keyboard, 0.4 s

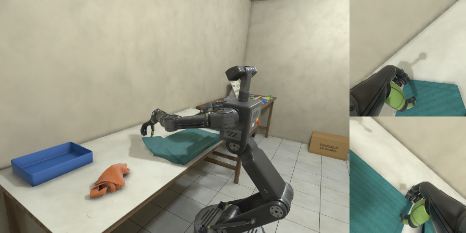R 219 601 1877, -3 100 2, -83 -3 56, 42, tips 15 18 125, 21 75 125, 4 76 126, -13 77 122, -27 78 109. L -178 599 1584, -2 100 1, 83 2 -56, 42, tips 15 -18 124, 21 -76 125, 4 -76 126, -13 -76 122, -28 -78 109. Base. Camera 1438, 1 27 96, 100 -5 0

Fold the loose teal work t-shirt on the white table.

R> a1 f2 x1 L> d1 f2 x1
